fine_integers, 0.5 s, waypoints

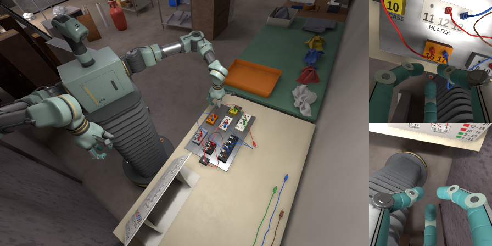R 437 -119 400, 0 0 -100, 0 -100 0, 23, tips 0 -19 146, 17 9 147, -17 10 147. L 385 515 168, -3 1 -100, 91 -41 -4, 23, tips 0 19 147, 17 -10 147, -17 -10 147. Base. Camera 893 13 947, -53 27 -80, 57 81 -10
43663,-11948,40039,-31401,44,-11,2258,0,-1895,14632,1685,942,14659,-1690,997,14684,38517,51515,16821,-26106,-16948,325,2316,0,1926,14675,1732,-975,14669,-1696,-983,14695,0,0,0

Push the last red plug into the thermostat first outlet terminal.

43548,-12111,40039,-31375,26,47,2266,0,-1903,14632,1697,938,14655,-1658,979,14669,38402,51352,17021,-26108,-16950,323,2341,0,1923,14702,1749,-1015,14675,-1681,-980,14667,4340,1673,35
